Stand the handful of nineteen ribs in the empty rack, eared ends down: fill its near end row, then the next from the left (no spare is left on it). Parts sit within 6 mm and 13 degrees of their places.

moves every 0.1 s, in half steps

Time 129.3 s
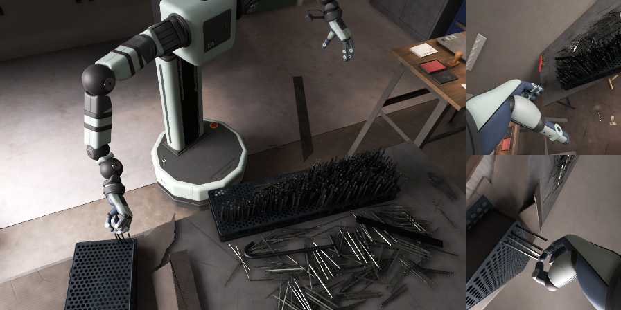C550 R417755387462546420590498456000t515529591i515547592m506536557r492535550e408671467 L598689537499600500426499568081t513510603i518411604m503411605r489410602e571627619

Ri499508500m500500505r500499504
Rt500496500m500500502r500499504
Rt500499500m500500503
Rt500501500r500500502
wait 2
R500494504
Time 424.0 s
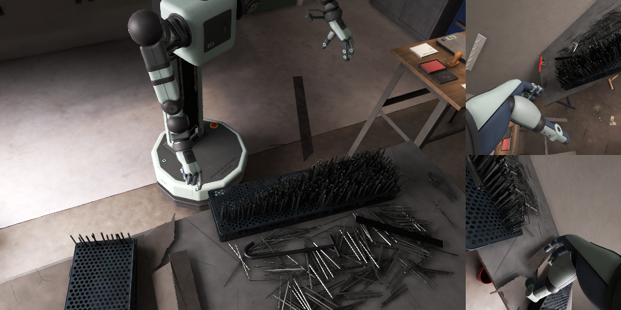C550 R477742428487597480556490418041t512503598i513576598m505537562r492534555e449631472 L599689537499600500426499568081t513510603i518411604m503411605r489410602e571627619

R598498546518516480500
R598498546518516480500
R598500546516516479500
R596510546516516479500
R592526543518516478500
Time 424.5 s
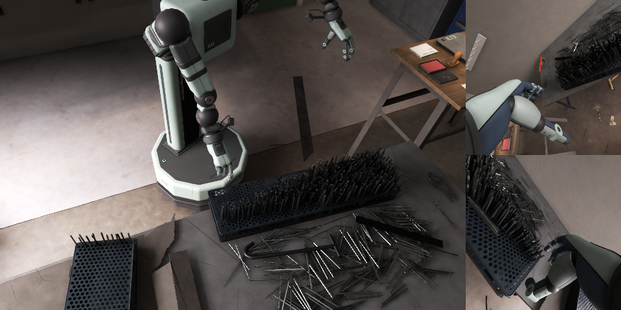C550 R504743440504600496542495410041t512503598i513576598m505537562r492534555e465632475 L599689537499600500426499568081t513510603i518411604m503411605r489410602e571627619

R583550536520516478500
R570568529518516480500
R550576521514514481500
R533572515512510485500e523572472
R517552508507506489500
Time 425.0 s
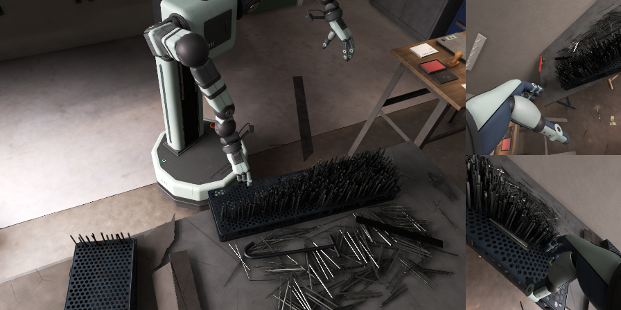C550 R521760447521597509530502405041t512503598i513576598m505537562r492534555e476648470 L599689537499600500426499568081t513510603i518411604m503411605r489410602e571627619

R506530503
R504514502502502496500
R502506502
R500502500
hold
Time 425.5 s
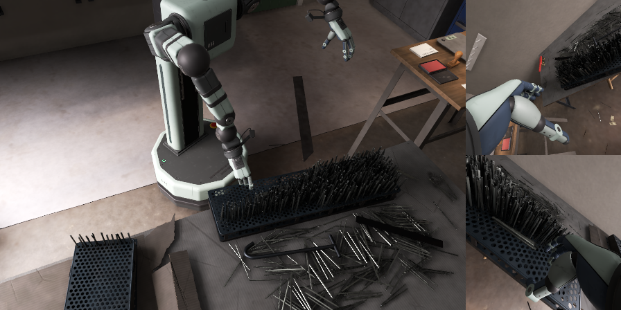C550 R523765448524596511528504404041t512503598i513576598m505537562r492534555e477653468 L599689537499600500426499568081t513510603i518411604m503411605r489410602e571627619

R498500502
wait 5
R498500500
R498500498
hold
hold
hold
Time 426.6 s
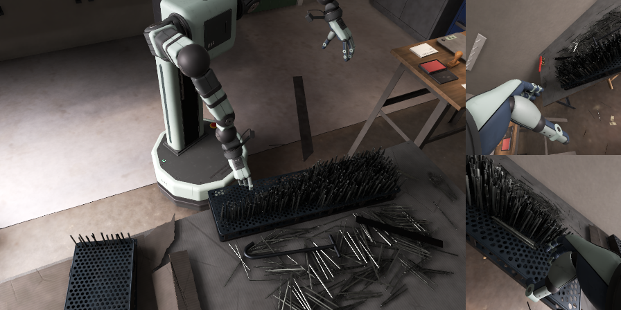C550 R523765447524597511529504404041t512503598i513576598m505537562r492534555e477653468 L599689537499600500426499568081t513510603i518411604m503411605r489410602e571626619

R518504506500496500500
R539510508500492500500
R561514510500490500500
R571514511500488500500
R563514512500490500500
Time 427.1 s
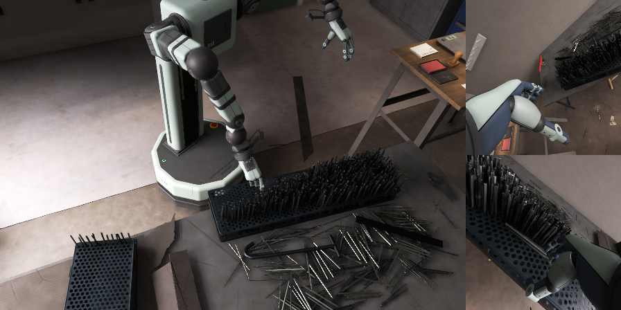C550 R534768449523597513535504406041t512503598i513576598m505537562r492534555e484657471 L599689537499600500426499568081t513510603i518411604m503411605r489410602e571626619

R547512511500492498500
R524512504
R508510501498498500500
R500508500
hold
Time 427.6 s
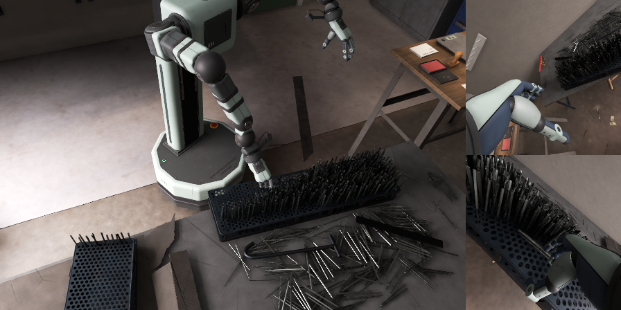C550 R541771450522597513539503408041t512503598i513576598m505537562r492534555e488661473 L599689537499600500426499568081t513510603i518411604m503411605r489410602e571626619

hold
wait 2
R500504502
R500508502500498498500
R496508502
R490506499
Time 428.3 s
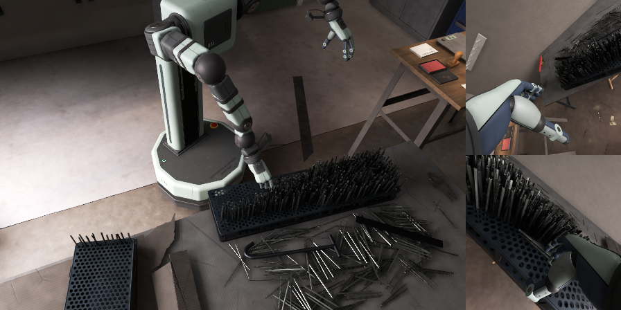C550 R541772450523596513539502408041t512503598i513576598m505537562r492534555e488662472 L599689537499600500426499568081t513510603i518411604m503411605r489410602e571626619

R486506499
R484504496i499500500
R478504494
R473504491
R471504491502502502500
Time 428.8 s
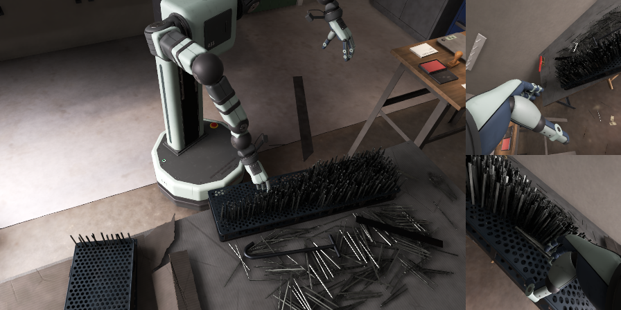C550 R538772449523596512540502408041t512503598i513576598m505537562r492534555e486662471 L599689537499600500426499568081t513510603i518411604m503411605r489410602e571627619

R471504491i498500500
R471504491
R471504491
R473502491i499500501
R473502493
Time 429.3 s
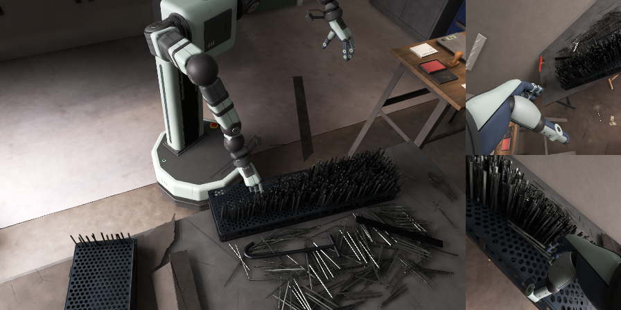C550 R531772446523597512539503408041t512503598i512576598m505537562r492534555e483661469 L599689537499600500426499568081t513510603i518411604m503411605r489410602e571627619

R473502491i500500501
R475498491
R482490494i501500500
R486484495
R483486490
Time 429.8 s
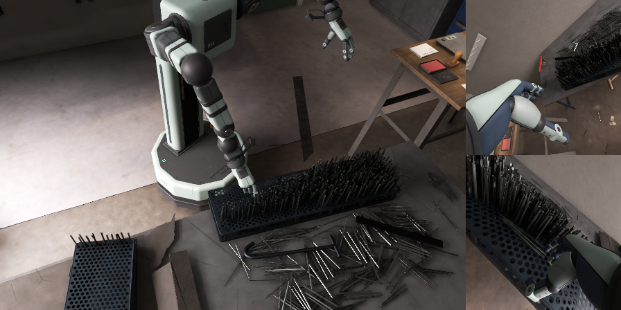C550 R526771444523597513539503408041t512503598i512576599m505537562r492534555e479659467 L599689537499600500426499568081t513510603i518411604m503411605r489410602e571626619

R477494484
R478500482
R481502484
R489500491
R491500493
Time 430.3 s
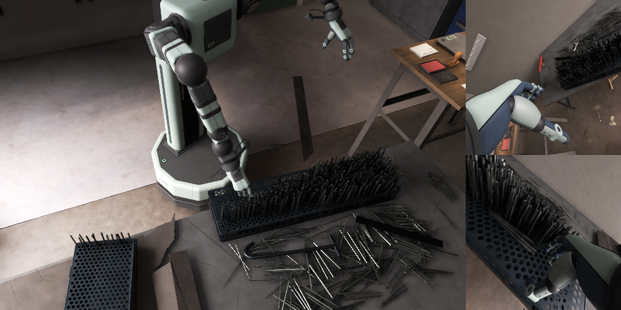C550 R521771440522597513539503408041t512503598i512576599m505537562r492534555e475659465 L599689537499600500426499568081t513510603i518411604m503411605r489410602e571626619

hold
hold
hold
hold
hold
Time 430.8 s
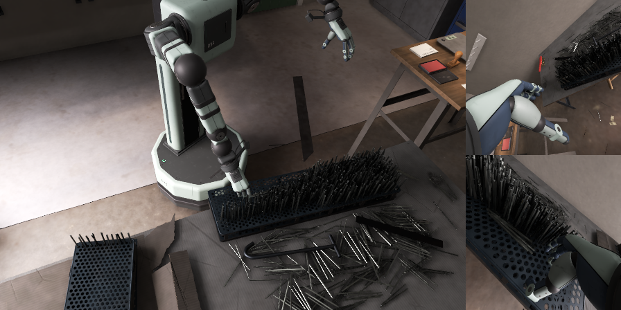C550 R521771440522597513539503408041t512503598i512576599m505537562r492534555e475659465 L599689537499600500426499568081t513510603i518411604m503411605r489410602e571626619

R511498515500506500500
R523496530500510500500
R531496537500512500500
R531498535500512500500
R520504524
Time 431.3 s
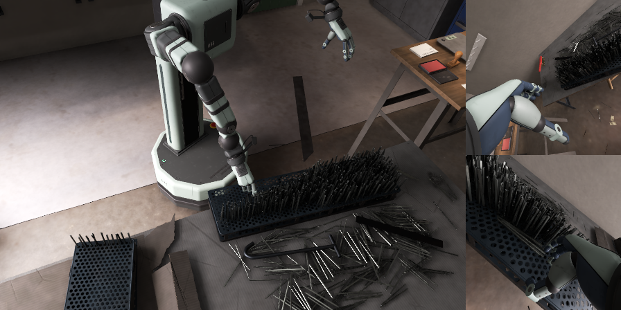C550 R527771446524596511531504405041t512503598i512576599m505537562r492534555e481659468 L599689537499600500426499568081t513510603i518411604m503411605r489410602e571626619

R507508513500504500500
R502506504
hold
hold
R498500500
hold
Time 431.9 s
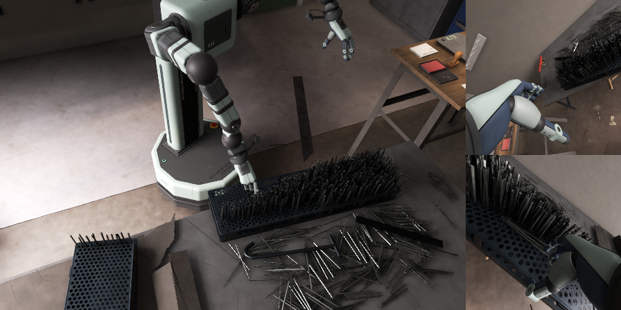C550 R528772448524596511530504405041t512503598i512576599m505537562r492534555e483660469 L599689537499600500426499568081t513510603i518411604m503411605r489410602e571626619

hold
hold
R498504502
R500508502
R500508502
R500508504500502500500
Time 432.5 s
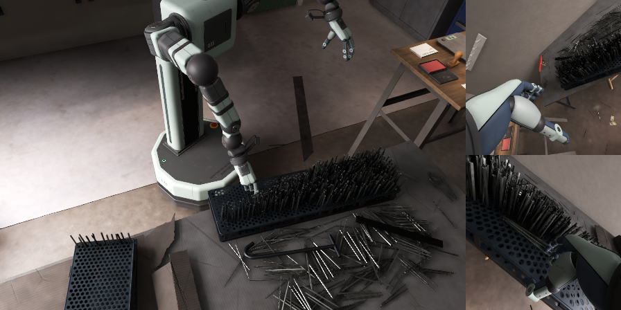C550 R528773448524596511529503404041t512503598i512575598m505537562r492534555e483661469 L599689537499600500426499568081t513510603i518411604m503411605r489410602e571626619

R497508506500504500500
R497506508
R497506508502504502500
R497506510i500499500
R497506512502506500500
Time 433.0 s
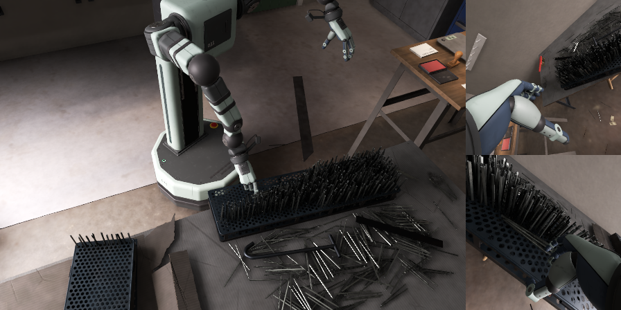C550 R528773448525597509526502403042t512503598i513578598m505537562r492534555e484662470 L599689537499600500426499568081t513510603i518411604m503411605r489410602e571627619

R499506514502508500500
R499506514502510500500i500497501
R499504514502510502500
R499504514504510502500
R498504516504510500500
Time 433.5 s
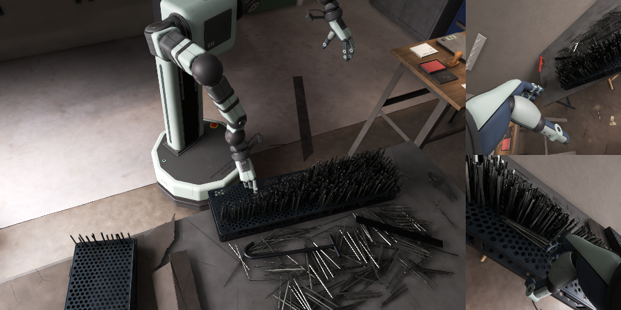C550 R529774451525596507517502402042t512503598i513579598m505537562r492534555e486662471 L599689537499600500426499568081t513510603i518411604m503411605r489410602e571626619

R498504518502510500500i500495500
R498504518502510502500i500493500
R496506520502510502500i500491500
R498504516502510500500
R499502514502510500500
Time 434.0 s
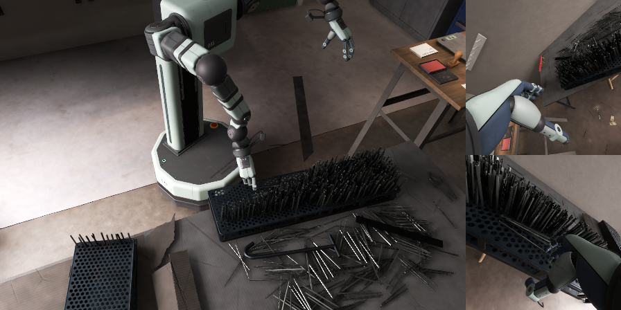C550 R529774454526596504508502400040t512503598i513575598m505537562r492534555e489664473 L599689537499600500426499568081t513510603i518411604m503411605r489410602e571626619

R497498512502508500500t500502498i499498500
R495492506t500505494i499501500
R494486499502502500500t501508493
R491486493500502498500t501510495
R489490489499504494500t501511497
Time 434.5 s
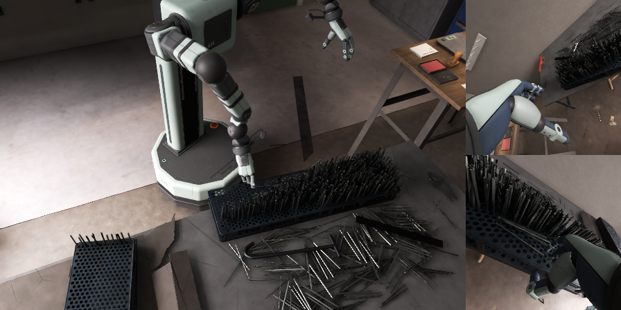C550 R528772454527596504505503400031t513512591i512575598m505537562r492534555e489662473 L599689537499600500426499568081t513510603i518411604m503411605r489410602e571626619

R487498487499504492500t501511499
R487502489499504492500t501510500
R489504489499504492500t501508500
R491502489499504492500
R489502487499504492500
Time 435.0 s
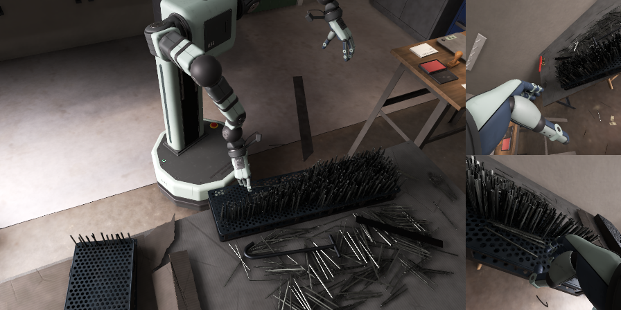C550 R526772451534594502501501400019t514524590i512575598m505537562r492534555e486663470 L599689537499600500426499568081t513510603i518411604m503411605r489410602e571626619

R489504489499504490500
R489504489499504490500
R489502489499504492500t500501500
R491502489499504492500
R493502491499502494500t500499500i501499500
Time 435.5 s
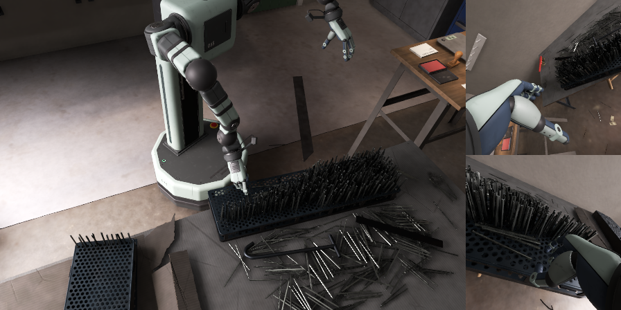C550 R524773447541591500498500400018t514526590i512575598m505537562r492534555e482665468 L599689537499600500426499568081t513510603i518411604m503411605r489410602e571626619

R494500495498502496500t499496499i501492499m500500499r500500499
Rt499492500i500499498m500500501r500500501
Rt500496500i500497494r500500501
R500500500t501502500i500497494m500500501r500500501
Rt501507500i501492496
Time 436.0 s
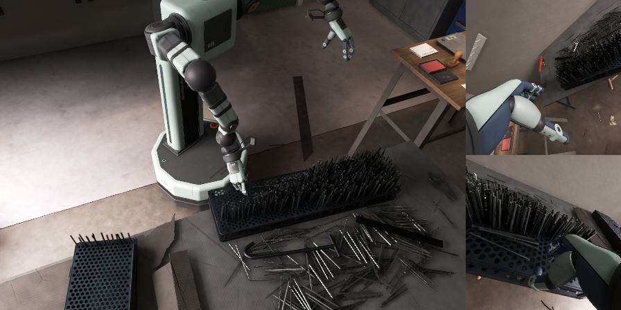C550 R523773447542591499497500400018t514522590i513569592m505537563r492534556e482665467 L599689537499600500426499568081t513510603i518411604m503411605r489410602e571626619

Ri501490499
Ri501489500
Ri501489500
Rt499497500i500496499m500500499r500500499
Rt500504497i501491496m500500497r500500498
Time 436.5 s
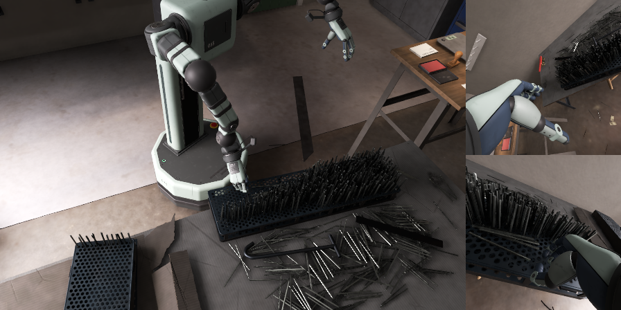C550 R523773447542591499497500400008t514526590i514556591m505537562r492534556e482665467 L599689537499600500426499568081t513510603i518411604m503411605r489410602e571626619

Rt499495500i500498500m499500500r500500499
Rt500499501i500497501m500500501
Rt500498501i500501501r500500501
Rt501508497i501493497m500500499r500500499
R502500502500498500500t500501500i500499500m500501500r500500501
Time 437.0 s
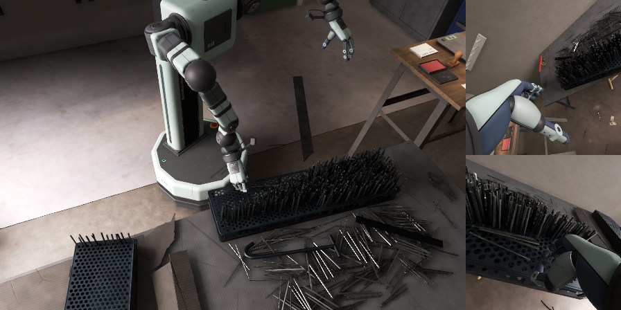C550 R523773447542591499497500400002t514528589i515550590m505536562r492534555e482665467 L599689537499600500426499568081t513510603i518411604m503411605r489410602e571626619

R512502501500494500500t500501500i500499500m499500500
R520502502500490500500t500498502i499503502m500500501r500500501
R524504502500490500500
R522504502500490498500
R518506502500492498500
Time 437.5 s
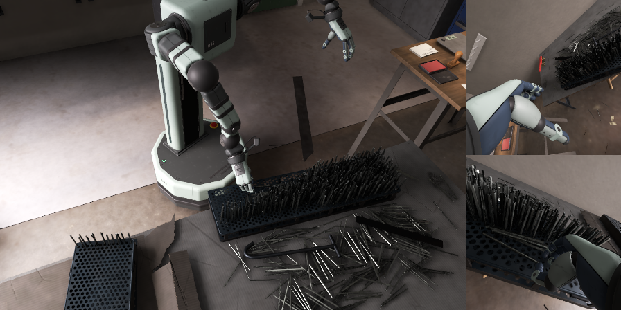C550 R529775447543590502506500400004t514527591i515552592m505537562r492534556e483666468 L599689537499600500426499568081t513510603i518411604m503411605r489410602e571626619

R514506501500494500500
R510508501
R504506500
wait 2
Rt500502500i500499500
Rt500506500i500495500
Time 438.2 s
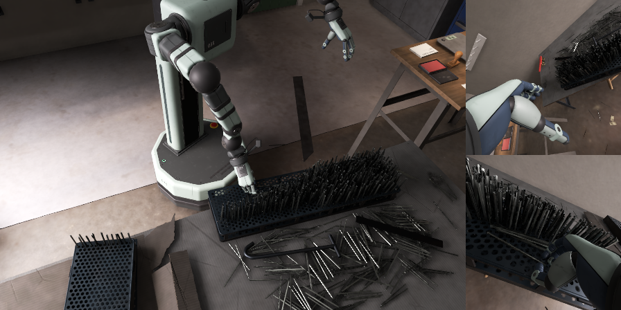C550 R531776447542591503507500400004t514528591i515552592m505537562r492534556e485668469 L599689537499600500426499568081t513510603i518411604m503411605r489410602e571626619

Ri501495500
Ri501495500
Rt500503500i501495500
Rt500503500i500495500
Rt500503500
Rt500501499i500498499
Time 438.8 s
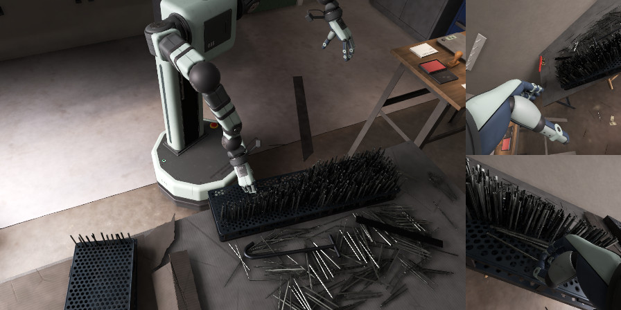C550 R531776447542591503507500400000t514533591i515545593m505537562r492534556e485667469 L599689537499600500426499568081t513510603i518411604m503411605r489410602e571626619

Rt501502497i501498497m500500498r500500498
Ri501497497m500500497
Rt501504498i501496498r500500497
R500498502t500503499m500500497
R500492502499500506500r500500498
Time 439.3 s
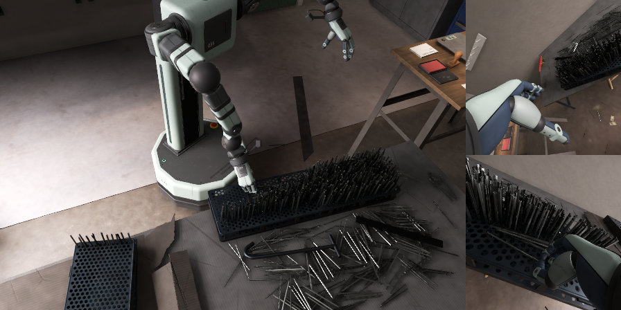C550 R531776447542591503507500400000t515533590i516545592m505537559r492534553e485667469 L599689537499600500426499568081t513510603i518411604m503411605r489410602e571626619

R502484502497498514500m500500498r500501498
R504474498492496521500
R507468495490492525500
R509466489485486527500
R509468487481482528500
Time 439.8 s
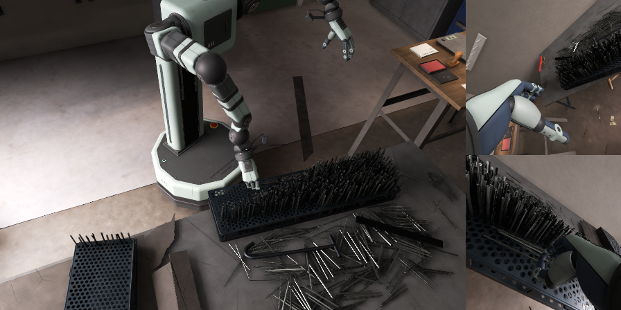C550 R532770446525597498514495401000t514533591i516545592m505537557r492535551e490662473 L599689537499600500426499568081t513510603i518411604m503411605r489410602e571626619

R509470487479480528500
R513470487479478526500
R515470489481478526500
R517470492481478526500
R519472494481480526500
